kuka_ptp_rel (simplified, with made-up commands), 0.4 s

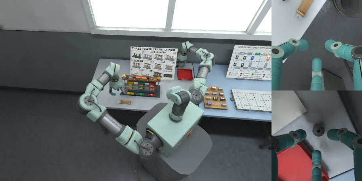R joints 105 76 -126 61 -97 79 -109, 432 -679 46, 12 -1 -99, -38 -92 -4, 41, tips 0 -29 146, 25 14 147, -25 14 147. L joints 121 18 -107 96 -92 98 -123, 471 51 250, 0 0 -100, -96 -27 0, 33, tips 0 25 147, 21 -12 147, -21 -12 146. Torso joints 317. Base. Camera -120 389 1175, 45 -39 -81, -69 -72 -3

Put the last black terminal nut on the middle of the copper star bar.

R: PTP_REL {A1 -7.93, A2 -5.60, A3 1.37, A4 -11.89, A5 9.14, A6 1.75, A7 -9.13}
R: GRIP(40.2)
R: SET_thumb({thumb_x 0.0, thumb_y 1.5, thumb_z 0.0})
R: SET_index({index_x -2.4, index_y -0.7, index_z 0.0})
R: SET_middle({middle_x 1.2, middle_y -1.2, middle_z 0.1})
L: PTP_REL {A1 0.06, A2 0.05, A3 0.04, A4 0.16, A5 0.00, A6 -0.02, A7 0.13}
L: GRIP(33.0)
